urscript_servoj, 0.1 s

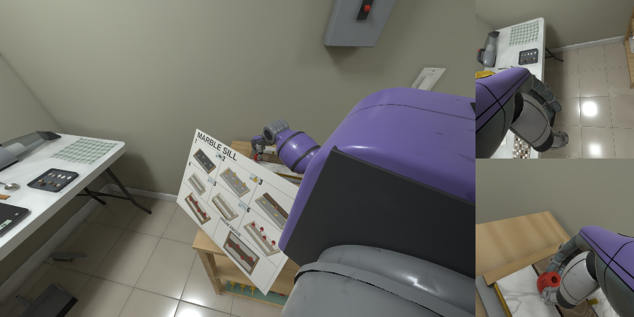R joints 20 45 20 88 32 -67 18, 441 -565 52, 0 -1 -100, 84 -55 0, 18, tips 15 29 124, 23 62 125, 6 62 125, -10 41 59. L joints 137 20 -60 21 68 -116 -28, 559 293 503, -37 21 -91, -79 44 42, 30, tips 15 -24 125, 23 -69 125, 6 -69 125, -10 -40 66. Torso joints 472. Base. Head -49 41. Camera 122 -63 548, 50 -56 -66, -75 -66 0
servoj([0.3565, 0.7899, 0.3525, 1.5341, 0.5556, -1.1657, 0.3186]) # right
rq_move(207) # right
set_thumb([0.015, 0.029, 0.124]) # right
set_index([0.023, 0.062, 0.125]) # right
set_middle([0.006, 0.062, 0.125]) # right
set_ring([-0.010, 0.041, 0.059]) # right
servoj([2.3902, 0.3547, -1.0544, 0.3707, 1.1865, -2.0191, -0.4819]) # left
rq_move(176) # left
set_thumb([0.015, -0.024, 0.125]) # left
set_index([0.023, -0.069, 0.125]) # left
set_middle([0.006, -0.069, 0.125]) # left
set_ring([-0.010, -0.040, 0.066]) # left
set_torso([0.472])
set_base([0.000, 0.000, 0.0000])
set_head([-0.8475, 0.7213])

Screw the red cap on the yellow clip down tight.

servoj([0.3380, 0.8437, 0.3554, 1.4825, 0.7460, -1.1103, 0.0956]) # right
rq_move(203) # right
set_thumb([0.015, 0.028, 0.124]) # right
set_index([0.023, 0.063, 0.125]) # right
set_middle([0.006, 0.064, 0.125]) # right
set_ring([-0.010, 0.041, 0.060]) # right
servoj([2.3879, 0.3591, -1.0528, 0.3808, 1.1882, -2.0215, -0.4765]) # left
set_middle([0.006, -0.069, 0.126]) # left
set_head([-0.8448, 0.7205])
